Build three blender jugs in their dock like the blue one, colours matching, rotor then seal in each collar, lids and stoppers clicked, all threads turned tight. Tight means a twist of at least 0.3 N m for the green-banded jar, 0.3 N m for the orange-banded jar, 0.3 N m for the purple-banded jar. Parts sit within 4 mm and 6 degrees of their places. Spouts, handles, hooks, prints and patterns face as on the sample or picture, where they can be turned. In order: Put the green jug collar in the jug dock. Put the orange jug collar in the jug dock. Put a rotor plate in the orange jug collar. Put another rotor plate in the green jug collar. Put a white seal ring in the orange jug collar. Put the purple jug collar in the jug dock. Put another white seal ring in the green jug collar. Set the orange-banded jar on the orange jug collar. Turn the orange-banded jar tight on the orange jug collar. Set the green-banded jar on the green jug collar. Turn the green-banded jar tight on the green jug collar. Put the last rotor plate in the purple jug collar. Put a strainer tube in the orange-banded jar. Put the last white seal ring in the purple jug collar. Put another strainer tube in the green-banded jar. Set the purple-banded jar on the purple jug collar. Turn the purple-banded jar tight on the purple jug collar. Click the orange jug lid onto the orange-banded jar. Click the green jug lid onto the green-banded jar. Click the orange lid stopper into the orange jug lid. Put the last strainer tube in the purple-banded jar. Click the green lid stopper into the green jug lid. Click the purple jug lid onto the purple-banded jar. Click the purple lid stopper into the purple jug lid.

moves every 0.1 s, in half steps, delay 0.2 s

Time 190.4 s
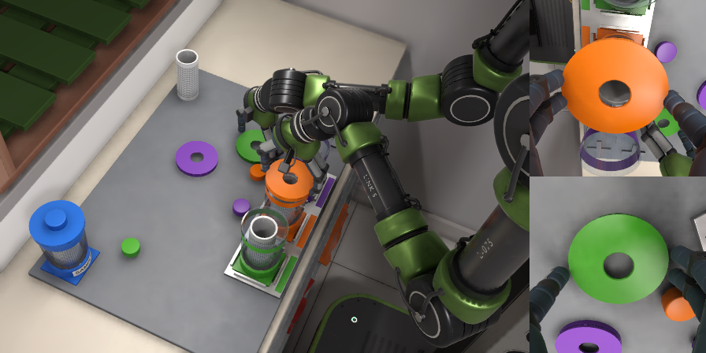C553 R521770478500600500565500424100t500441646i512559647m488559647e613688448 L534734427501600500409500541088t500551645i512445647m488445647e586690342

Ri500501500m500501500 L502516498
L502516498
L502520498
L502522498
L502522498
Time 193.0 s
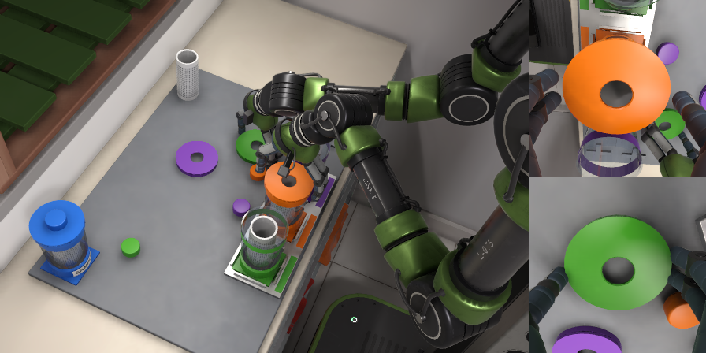C553 R521771478499600500565500424091t500446646i512554647m488553646e613688448 L534736427501600500409500541107t500563645i512439646m488439646e586690342

R500462500 L494462487500496500500
R502426498 L480450462500492500500
R503388496 L462452433500486502500
R501356492 L442466404500480502500
R501340484500496498500 L429484384500476500500
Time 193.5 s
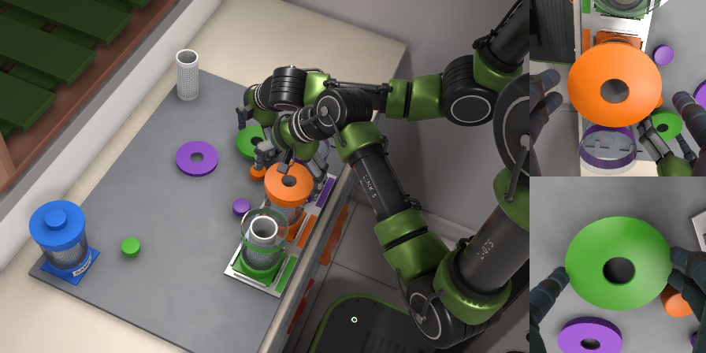C553 R521763478499600500565500424090t500446646i512554647m488553646e616689447 L532730424501600500408501538105t500562645i512440646m488440646e587690340

R501348458500490498500 L423498372500474500500
R503370428500484498500 L420504368500474500500
R505408393500476498500 L420510368498472502500
R506444371500470498500 L422518368498472502500
R506474357500468500500 L423526374498474502500
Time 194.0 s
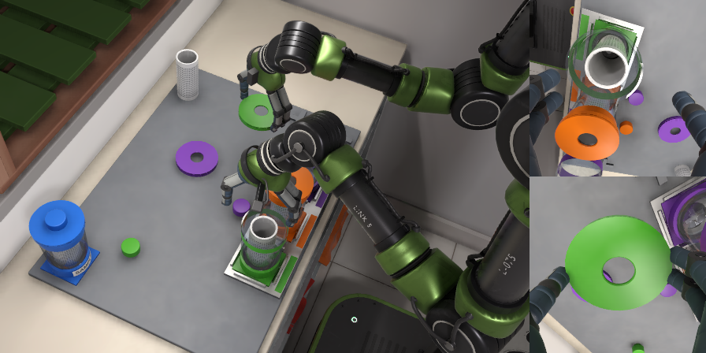C553 R521732470499600500570501429090t500446646i512554647m488553646e618689445 L515727398501600501402501520105t500562645i512440646m488440646e594689335

R507490355498466500500 L428532381498476502500
R507498355498466500500 L442528406498480502500
R505502355498466498500 L460520433500486502500
R505506355498468500500 L479510464500492502500
R505510355498468500500
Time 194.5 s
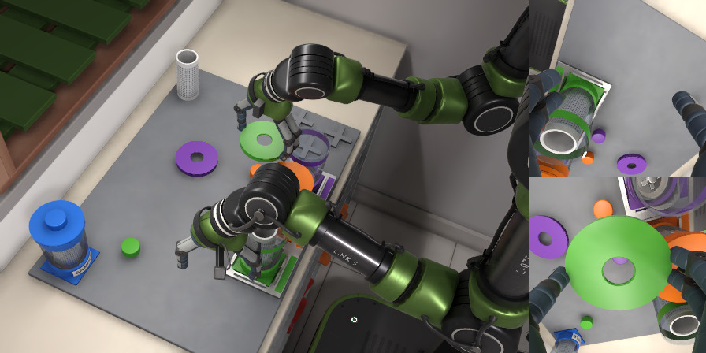C553 R522726439500600501586501449090t500446646i512554647m488553646e620689442 L500733372501600500400501502105t500562645i512440646m488440646e596689339

R506514359498468500500
R507516367498470500500
R506516396498476500500
R505510428498484500500
R504506462498490500500
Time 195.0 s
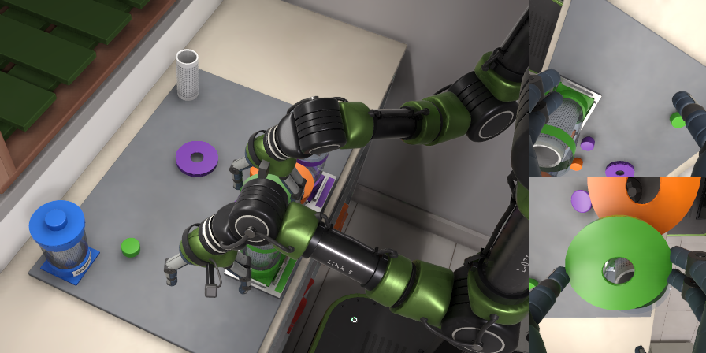C553 R522729408500600501596500470090t500446646i512554647m488553646e616689437 L498734369500600500400500499105t500562645i512440646m488440646e596689339

hold
L502498502
hold
hold
hold
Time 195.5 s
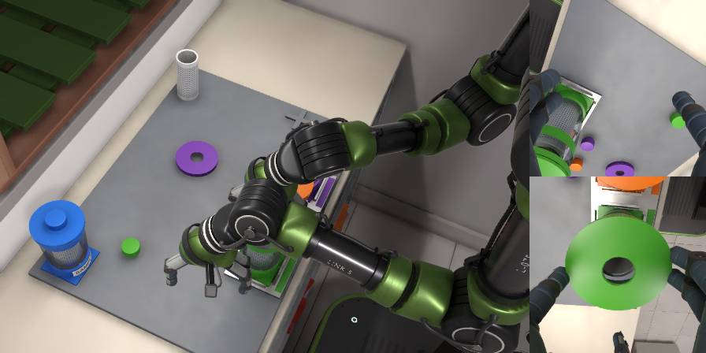C553 R522731400501600500597500476090t500446646i512554647m488553646e615688436 L498734369500600500400500499105t500562645i512440646m488440646e596689340

hold
hold
R502498502
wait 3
R504504501t500521499i500482500m500482500
R504512501500500502500t500535495i500471498m500471498
R504520501t500543492i500465496m500465496
R504524501i500464496m500464496
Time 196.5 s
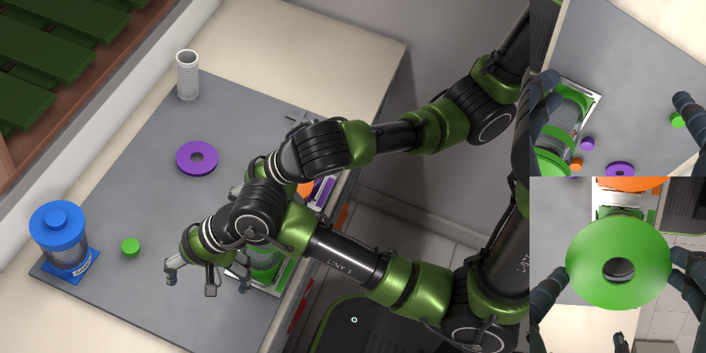C553 R522731401500600500597500476090t500447645i512554647m488553646e615688436 L498734369500600500400500499105t500562645i512440646m488440646e596689340

R504522501t500543491i500462495m500462495
R502516500
R502514500
R502514500
R504518501
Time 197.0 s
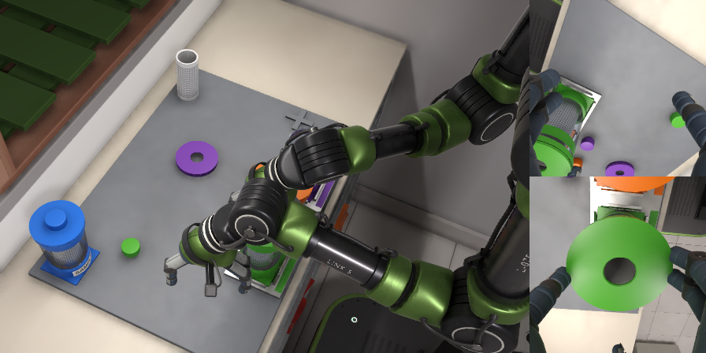C553 R523735401500600500597500476088t500448645i512553646m488553646e616689437 L498734369500600500400500499105t500562645i512440646m488440646e596689340

R504522503
R504524503
R504526503i500463496m500463496
R504520503
R504512503
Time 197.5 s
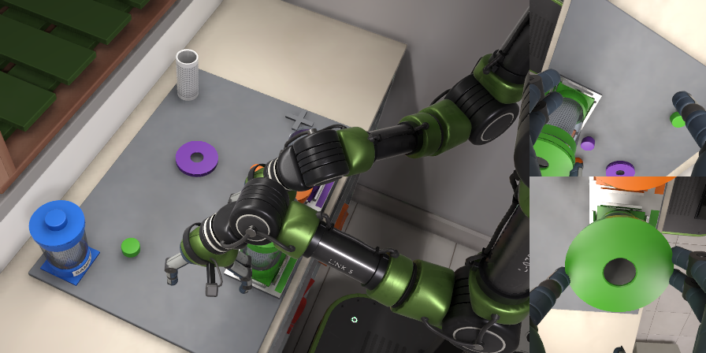C553 R522736401500600499597500476088t500448644i512554646m488554646e615688437 L498734369500600500400500499105t500562645i512440646m488440646e595689340

R504506503
R504500501
R504500501
R504500501
hold
